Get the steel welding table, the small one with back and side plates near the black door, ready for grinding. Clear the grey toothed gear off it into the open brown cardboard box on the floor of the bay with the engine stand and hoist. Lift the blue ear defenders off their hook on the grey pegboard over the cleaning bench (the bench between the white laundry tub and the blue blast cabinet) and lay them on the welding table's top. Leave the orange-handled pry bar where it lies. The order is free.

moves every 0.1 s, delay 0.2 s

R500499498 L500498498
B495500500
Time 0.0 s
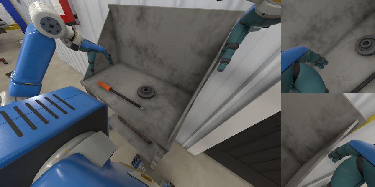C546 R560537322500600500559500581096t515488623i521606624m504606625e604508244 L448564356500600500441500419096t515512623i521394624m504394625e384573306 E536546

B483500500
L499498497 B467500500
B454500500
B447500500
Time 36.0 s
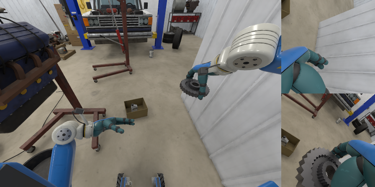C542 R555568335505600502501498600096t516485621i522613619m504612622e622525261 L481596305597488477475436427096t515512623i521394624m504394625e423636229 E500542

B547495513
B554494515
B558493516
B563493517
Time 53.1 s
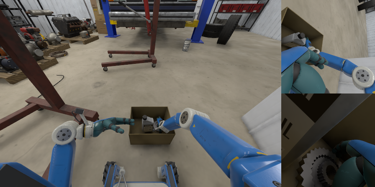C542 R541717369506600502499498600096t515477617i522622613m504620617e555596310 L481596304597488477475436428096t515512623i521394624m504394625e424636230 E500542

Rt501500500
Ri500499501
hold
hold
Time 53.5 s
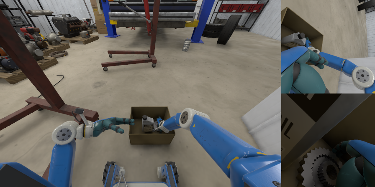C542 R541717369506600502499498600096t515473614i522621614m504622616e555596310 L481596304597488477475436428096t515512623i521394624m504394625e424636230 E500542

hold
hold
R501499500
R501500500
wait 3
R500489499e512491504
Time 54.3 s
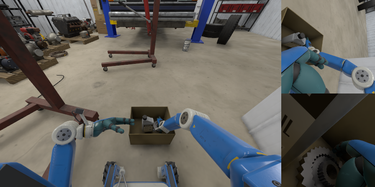C542 R541718369506600502499498600096t515473614i522621615m504622616e555596310 L481596304597488477475436428096t515512623i521394624m504394625e424636230 E500542

R501477499e528482507
R501466501e539476507
R500461500e540473505
R500454500e537467505
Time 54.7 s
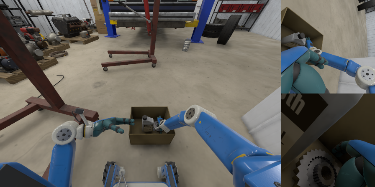C542 R541712369506600502500498600096t515473614i522621615m504622616e560593311 L481596304597488477475436428096t515512623i521394624m504394625e424636230 E500542

R499448501500499501500e530461506
R499447500
R500447500
R501447499
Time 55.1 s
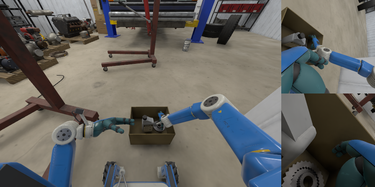C542 R541693369505600502499498600096t515473614i522621615m504622616e576579313 L481596304597488477475436428096t515512623i521394624m504394625e424636230 E500542

R501446500e516457500
R500446500e516462497
R500447500e515462495 Le500501502
R500449499
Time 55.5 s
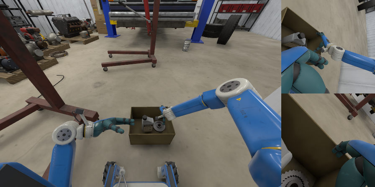C542 R541671369505600502499498600096t515473614i522621615m504622616e583561315 L481596304597488477475436428096t515512623i521394624m504394625e424636229 E500542

R500452500
R500462500
R500472500
R500485499
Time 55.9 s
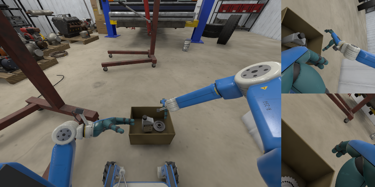C542 R541651369505600502499498600096t515473614i522621615m504622616e588545312 L481596304597488477475436428096t515512623i521394624m504394625e424636230 E500542

hold
hold
hold
hold
R500498500 L500498500
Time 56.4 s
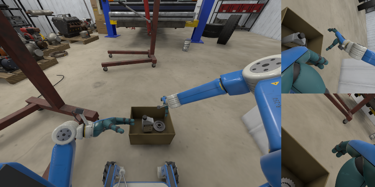C542 R541646369505600502499498600096t515473614i522621615m504622616e589539310 L481596304597488477475436428096t515512623i521394624m504394625e424636230 E500542

R500496500e498496501 L500496500e499497500
R500492500e498493501 L500492499e499493500
R500488500e499490501 L500489499e500489499
R500485499e499487501 L500486499e501486499
R500483499e499484501 L500483500e501483500
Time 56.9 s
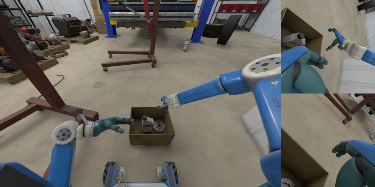C542 R541646369505600502499498600096t515473614i522621615m504622616e589540311 L481596304597488477475436428096t515512623i521394624m504394625e424636230 E500542

R499480500e499482501 L500480499e500480500
R500476500e500479500 L500476499e499479501
R500473500e500476499 L500473499e499479503
R500472499e501475499 L499472500e499479505
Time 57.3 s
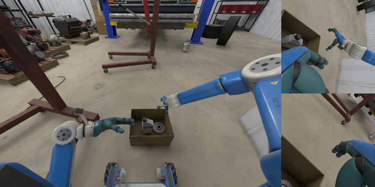C542 R541646369505600502499498600096t515473614i522621615m504622616e589540311 L481596304597488477475436428096t515512623i521394624m504394625e424637230 E500542

R500473499e500476500 L499474500e499478504
R500476500e500478500 L500477499e500478501
R500478500e499480501 L500478499e500478499
R500477500e499479500 L500477499e500478500
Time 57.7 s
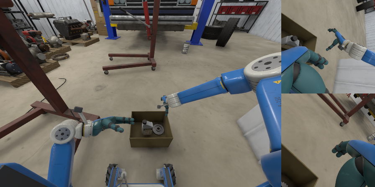C542 R541644369505600502499498600096t515473614i522621615m504622616e589539310 L481594304597488477475436428096t515512623i521394624m504394625e423637231 E500542

R500477500e499479500 L500477500e500478500
R500477499e500479500 L500477499e500478500
R500477499e500479500 L500478499e500479500
R500477500e500479500 L500478499e500479500
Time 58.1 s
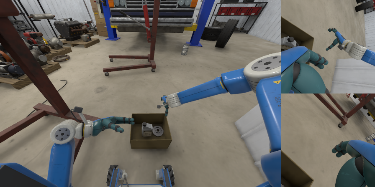C542 R541644369505600502499498600096t515473614i522621615m504622616e589539310 L481594304597488477475436428096t515512623i521394624m504394625e423637231 E500542

R500476500e499479500 L500477500e500479501
R500477499e499479501 L500477500e500479501
R500478499e499480501 L500478499e500479500
R500478500e499480501 L500479499e500479500
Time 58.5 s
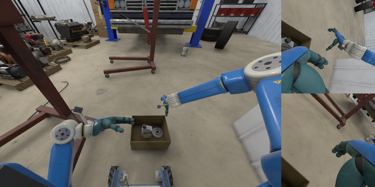C542 R541644369505600502499498600096t515473614i522621615m504622616e589539310 L481594304597488477475436428096t515512623i521394624m504394625e423637231 E500542

R500478500e499480501 L500479499e500479500
R500478499e499480501 L500478500e501479500
R500477499e500479500 L500476499e500478501
R499477499e500479500 L500477499e500478501
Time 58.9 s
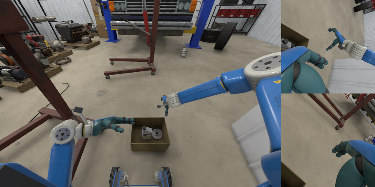C542 R541644369505600502499498600096t515473614i522621615m504622616e589539310 L481594304597488477475436428096t515512623i521394624m504394625e423637231 E500542

R500477500e499479500 L500478499e500479500
R500478500e499480501 L500478500e500479500
R500478500e499480501 L500478500e500478500
R500476499e500479500 L500477499e500478500
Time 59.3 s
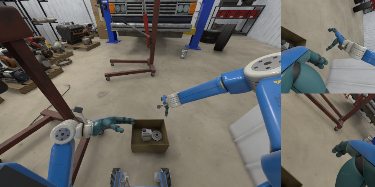C542 R541644369505600502499498600096t515473614i522621615m504622616e589539310 L481594304597488477475436428096t515512623i521394624m504394625e423637231 E500542

R500477499e500479500 L500478499e501479500
R500478499e499480501 L499478499e501479500
R500477499e499479501 L499477499e500478500
R500476500e499478500 L500477499e499478501
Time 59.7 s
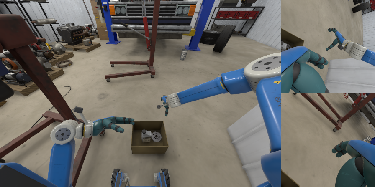C542 R541644369505600502499498600096t515473614i522621615m504622616e589539310 L481594304597488477475436428096t515512623i521394624m504394625e424637231 E500542

R500476500e499478500 L500476499e499479502
R500478499e499480501 L500478499e500479501
R500479499e500481501 L500479499e501479500
R500479499e500481501 L500479499e501479500
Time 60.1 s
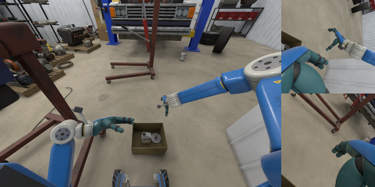C542 R541644369505600502499498600096t515473614i522621615m504622616e589539310 L481594304597488477475436428096t515512623i521394624m504394625e423637231 E500542

R500477500e499479500 L500477500e500479501
R500476499e499479500 L500477500e500478501
R499475499e499478500 L500476499e500478501
R500477499e499479501 L500478499e500478500
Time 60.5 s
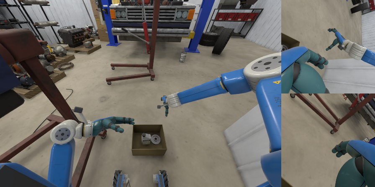C542 R541644369505600502499498600096t515473614i522621615m504622616e589539310 L481594304597488477475436428096t515512623i521394624m504394625e424637231 E500542

R500477500e499479501 L500478499e500478500
R500478500e499480501 L500478499e500478500
R500478499e499480501 L500478499e500478500
R500481499e499482501 L499480499e501478498
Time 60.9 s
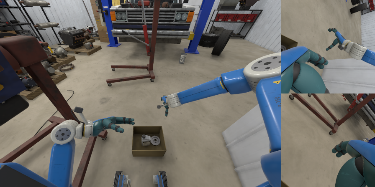C542 R541644369505600502499498600096t515473614i522621615m504622616e589539310 L481594304597488477475436428096t515512623i521394624m504394625e424637231 E500542

R500484499e499485502 L499484499e502480496
R499487499e499488501 L500488499e501485498
R500491499e499492501 L500491499e500491500
R500494499
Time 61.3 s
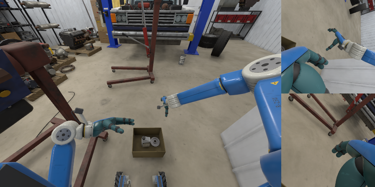C542 R541646369505600502499498600096t515473614i522621615m504622616e589540310 L481596304597488477475436428096t515512623i521394624m504394625e424637230 E500542

hold
hold
hold
hold
R500496499 L500496499
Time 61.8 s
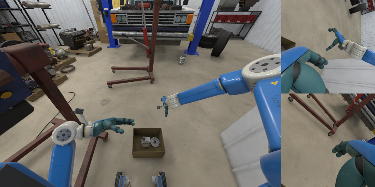C542 R541646369505600502499498600096t515473614i522621615m504622616e589539310 L481596304597488477475436428096t515512623i521394624m504394625e424636229 E500542

R500492499e500494500 L500491499e500493501
R500486499e499489501 L500486499e500487500
R500481500e499483501 L500482499e500481500
R500478499e499481501 L500479499e500480501
R500474499e500477500 L500474499e499478503
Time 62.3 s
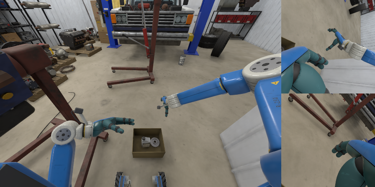C542 R541645369505600502499498600096t515473614i522621615m504622616e589539310 L481596304597488477475436428096t515512623i521394624m504394625e424636229 E500542

R500471499e500475499 L500471499e499478505
R500473499e500476500 L500473499e499478504
R500475499e499478500 L500476499e500478502
R500477499e499479501 L500477499e500479501
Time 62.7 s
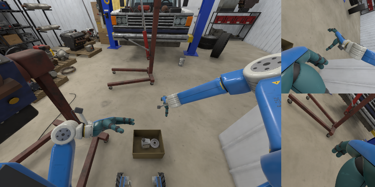C542 R541644369505600502499498600096t515473614i522621615m504622616e589538310 L481595304597488477475436428096t515512623i521394624m504394625e424636230 E500542

R500477500e499479501 L500477499e500479501
R500478500e499480501 L500478499e500479500
R500477499e499479501 L500478499e500479501
R499477499e499480500 L500478499e500479501
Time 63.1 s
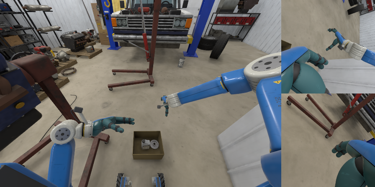C542 R541644369505600502499498600096t515473614i522621615m504622616e589538310 L481594304597488477475436428096t515512623i521394624m504394625e424636231 E500542

R500478499e499480501 L499478499e500479500
R500478499e499480501 L499477499e500478501
R500478499e499480501 L500478499e500478500
R500476499e499479500 L500477499e500478501
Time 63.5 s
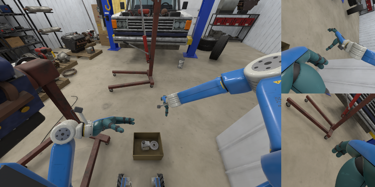C542 R541644369505600502499498600096t515473614i522621615m504622616e589538310 L481594304597488477475436428096t515512623i521394624m504394625e423636231 E500542

R500476499e499478500 L500477499e500478501
R500475499e499478500 L500476499e500478502
R500477499e499479501 L500477499e500479501
R500477499e499480501 L500478499e500479501
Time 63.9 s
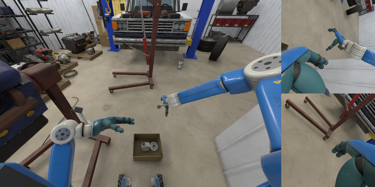C542 R541644369505600502499498600096t515473614i522621615m504622616e589538310 L481594304597488477475436428096t515512623i521394624m504394625e423636231 E500542

R500478499e499480501 L500478499e500479500
R500478499e499480501 L500478499e500478500
R500477499e499480501 L500478498e500478500
R499477499e499480501 L499478498e500479500
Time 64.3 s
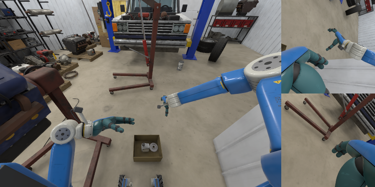C542 R541644369505600502499498600096t515473614i522621615m504622616e589538310 L481594304597488477475436428096t515512623i521394624m504394625e423636231 E500542

R499477499e499480501 L499477499e500479501
R500479499e499481501 L500479499e501478500
R500483499e498483502 L500483499e502478496
R500488499e498488502 L500488499e502484497
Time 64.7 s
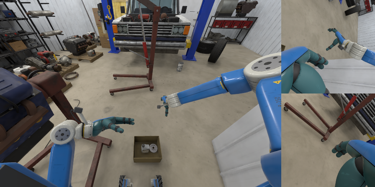C542 R541644369505600502499498600096t515473614i522621615m504622616e589538310 L481594304597488477475436428096t515512623i521394624m504394625e423636230 E500542

R500493499 L500493499e501492499
Le500499501
hold
hold
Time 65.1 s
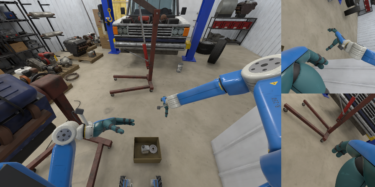C542 R541646369505600502499498600096t515473614i522621615m504622616e589539311 L481596304597488477475436428096t515512623i521394624m504394625e424636229 E500542

hold
hold
R499498498
R497499497499501503500
R492500494497503507500
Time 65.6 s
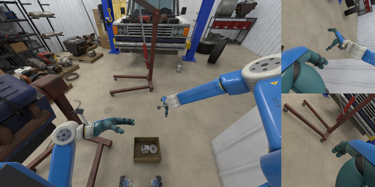C542 R541646369505600502499498600096t515473614i522621615m504622616e589539310 L481596304597488477475436428096t515512623i521394624m504394625e424636229 E500542

R487501491496504511500
R481501488494506516500e507506497
R476499485492508521500e508505496
R471496483489510526500e509504495
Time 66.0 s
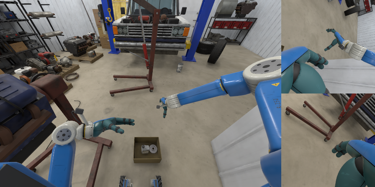C542 R537647366494600497503503600096t515473614i522621615m504622616e590540310 L481596304597488477475436428096t515512623i521394624m504394625e424636229 E500542

R467491482487511530500e511507494
R464485482486513534500e514507492
R461477482484515538500e515509491
R462467485482516541500e515509490
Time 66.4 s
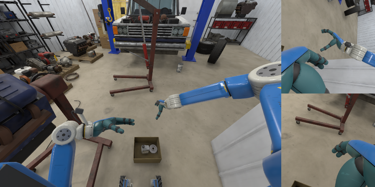C542 R522644359455588486513522597096t515473614i521621615m504622616e594543308 L481596304597488477475436428096t515512623i521394624m504394625e424636229 E500542

R465456488480517544500
R470446492478518547500
R478437498476518549500e517510486
R488430503475517551500e517508485
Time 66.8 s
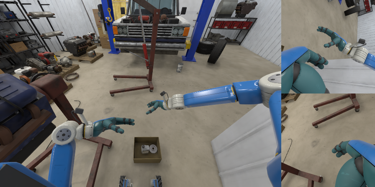C542 R505628353411542484511555583096t515473614i521621615m504622616e601546303 L481596304597488477475436428096t515512623i521394624m504394625e424636229 E500542

R496435505470517550500e514510487
R501450507462518548500e511515489
R504462508455516547500e509518491
R509471509453514547500e508520491
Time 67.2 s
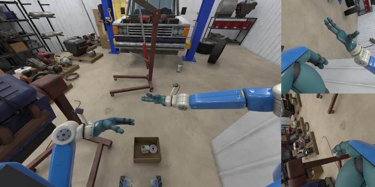C542 R501599356405471508479581554096t515473614i521621615m504622616e608551297 L481596304597488477475436428096t515512623i521394624m504394625e424636229 E500542

R514476509452512549500e509522489
R520482509452510550500e508523488
R524487508454509551500
R527491508457508551500
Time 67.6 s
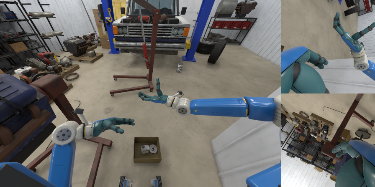C542 R507586362446439558429570507096t515473614i521621615m504622616e612558293 L481596304597488477475436428096t515512623i521394624m504394625e424636229 E500542

R529496507460506551500
R530499506463506551500
R530502504467506550500
R529505502470506549500
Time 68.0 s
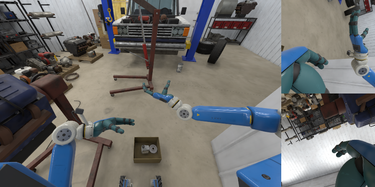C542 R521585368492465593400501492096t515473614i521621615m504622616e615567287 L481596304597488477475436428096t515512623i521394624m504394625e424636229 E500542

R528507500474506546500e505513487
R527508499477506544500e506510487
R526507498481506541500e505510487
R524508497484506538500e504509488
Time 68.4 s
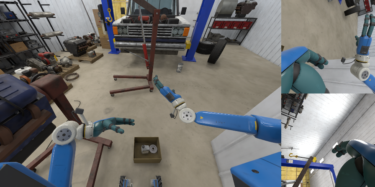C542 R534589369510509599423437514096t515473614i521621615m504622616e618573281 L481596304597488477475436428096t515512623i521394624m504394625e424636229 E500542

R521507496487507534500e503508490
R518507495490507529500e502509491
R516506495492506525500e502508491
R513505495493505521500e502504493
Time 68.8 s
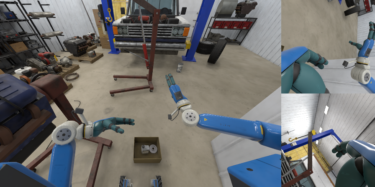C542 R544594368507536593467413536096t515473614i521621615m504622616e620576276 L481596304597488477475436428096t515512623i521394624m504394625e424636230 E500542

R511503496495504517500
R507503497496504512500
R505501497498503507500
hold
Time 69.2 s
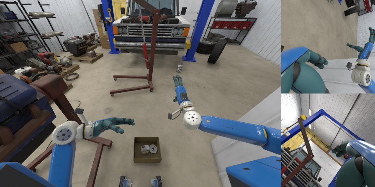C542 R549597367501546589495411546096t515473614i521621615m504622616e621578272 L481596304597488477475436428096t515512623i521394624m504394625e424636229 E500542

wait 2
R499498499500500500500
hold
R498498499e498518491
Re495535482
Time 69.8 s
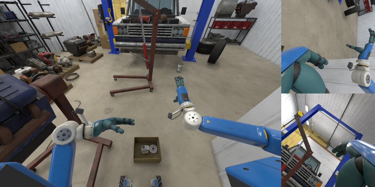C542 R550597366500547588500412547096t515473614i521621615m504622616e621579271 L481596304597488477475436428096t515512623i521394624m504394625e424636229 E500542

Re491544476
Re487545475
Re481547474
Re476547474
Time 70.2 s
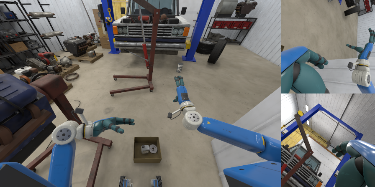C542 R550597366500548588500412548096t515473614i521621615m504622616e619590266 L481596304597488477475436428096t515512623i521394624m504394625e424636230 E500542

Re471546475
Re466545477
Re462542479
Re459538480
